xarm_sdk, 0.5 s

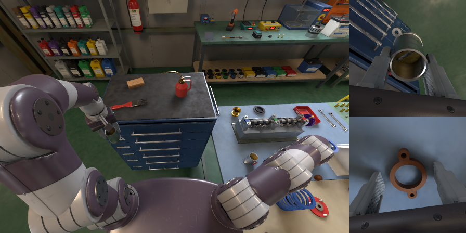R 308 -662 774, 0 1 -100, 91 42 0, 76. L 327 280 1093, -1 1 -100, -54 84 1, 50. Base. Head 0 52. Camera 17 -2 1603, 61 0 -79, 0 -100 0
right.set_servo_cartesian([308.3, -661.7, 773.9, 180.0, -0.4, 114.9])
right.set_gripper_position(685)
left.set_servo_cartesian([327.0, 279.8, 1093.0, 179.5, -0.1, -147.2])
left.set_gripper_position(456)
base.move(0.0, 0.0, 0.0)
head.move(-0.1, 52.0)

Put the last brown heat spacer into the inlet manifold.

right.set_servo_cartesian([308.5, -662.1, 773.6, 180.1, -0.5, 114.9])
right.set_gripper_position(376)
left.set_servo_cartesian([326.8, 279.6, 1093.7, 179.6, -0.1, -147.2])
left.set_gripper_position(366)
base.move(0.1, 0.0, 0.0)
head.move(0.1, 52.0)
